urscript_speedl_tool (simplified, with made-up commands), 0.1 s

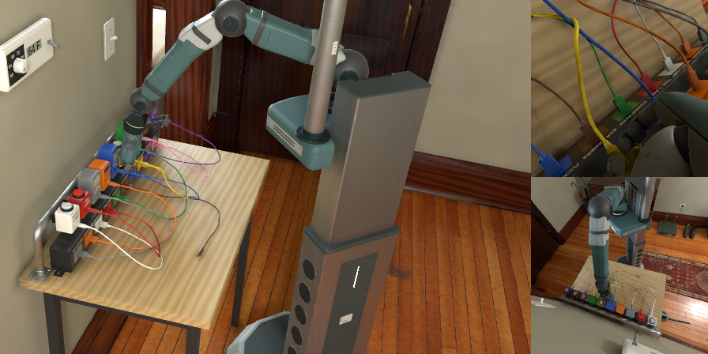R -302 1088 1670, -20 77 60, -18 58 -80, 0, tips 19 38 105, 19 56 109, 6 45 62. Base. Camera 1216, 6 55 83, 99 -11 0

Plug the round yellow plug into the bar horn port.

speedl(in_tool([0.038, -0.001, -0.012, 0.00, -0.03, -0.02]), a=5)
rq_move(255)
set_thumb([0.000, 0.000, 0.000])
set_index([0.000, 0.000, 0.000])
set_middle([0.000, 0.000, 0.000])
set_base([0.000, 0.000, 0.00])
